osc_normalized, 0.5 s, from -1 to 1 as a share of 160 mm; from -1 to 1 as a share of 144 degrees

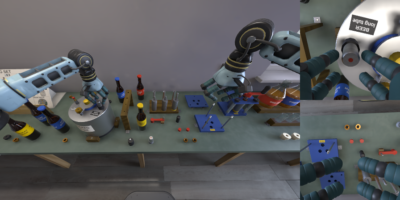R 436 -260 1071, 0 0 -100, 2 100 0, 16, tips 18 -16 109, 19 17 109, -19 16 109, -19 -16 109. L 540 269 964, 0 0 -100, 4 100 0, 30, tips 18 23 131, 19 -23 131, -19 -22 131, -19 22 131. Base. Head 0 45. Camera 135 0 1368, 70 0 -71, 0 -100 0

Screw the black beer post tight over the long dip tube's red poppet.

[0.000, 0.000, 0.000, 0.000, 0.000, 0.000, 0.70, 0.000, 0.000, 0.000, 0.000, 0.000, 0.000, 0.000, 0.000, 0.000, 0.000, 0.000, 0.000, -0.026, 0.063, -0.002, 0.000, 0.002, 0.236, 0.48, 0.000, 0.000, 0.000, 0.000, 0.000, 0.000, 0.000, 0.000, 0.000, 0.000, 0.000, 0.000, 0.000, 0.000, 0.000, 0.000, 0.000]
